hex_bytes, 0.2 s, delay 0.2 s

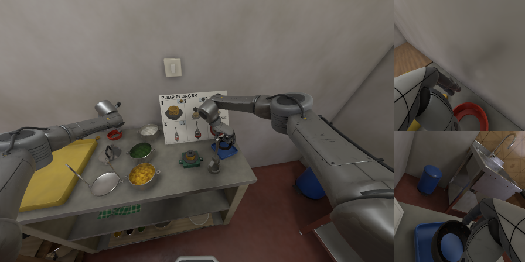R 159 538 532, 0 100 -1, 96 0 -27, 55, tips 11 3 134, 16 99 136, 7 48 67, -11 46 60. L -550 540 657, 4 97 23, 98 0 -18, 101, tips 9 8 134, 26 -109 136, 6 -111 135, -11 -43 72. Base. Camera 604, 0 65 76, 100 0 0

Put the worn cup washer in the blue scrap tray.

7FC8027FD8008008009E7800800800800800800800800800800800800800800800800800800049800800800800800800800800800800800800800800800
